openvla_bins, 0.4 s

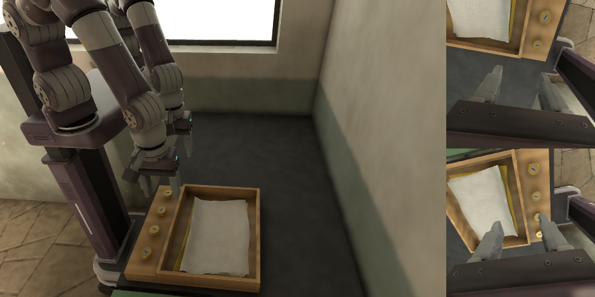R -149 104 655, 2 79 61, -99 -5 9, 60. L -133 6 784, 1 79 61, -99 -5 9, 60. Base. Camera 687, -2 -79 -61

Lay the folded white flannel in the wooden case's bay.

128 127 128 128 128 128 164 128 128 128 128 128 128 162 128 128 128
